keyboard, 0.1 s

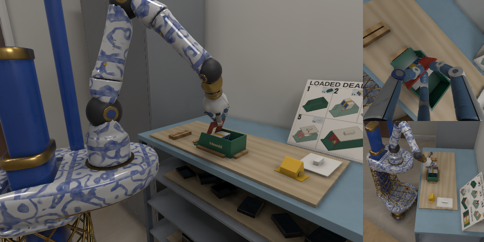R 140 239 833, 21 79 58, 89 9 -45, 10, tips 0 -7 146, 19 11 147, -7 6 146. Base. Camera 370, -1 28 96, 100 2 0

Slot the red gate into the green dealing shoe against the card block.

> x10
